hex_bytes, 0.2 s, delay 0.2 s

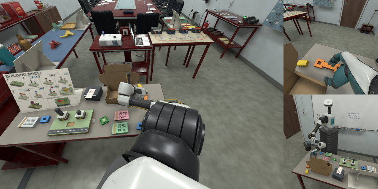R -18 617 567, -13 86 50, 99 9 10, 41, tips 15 19 124, 24 75 125, 6 75 125, -10 40 66, -21 39 60. Base. Head -65 48. Camera 729, 0 75 67, 100 0 0

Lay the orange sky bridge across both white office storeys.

7AA8C19417F07437C791E800800800800800800800800800800800800800800800800800800800800
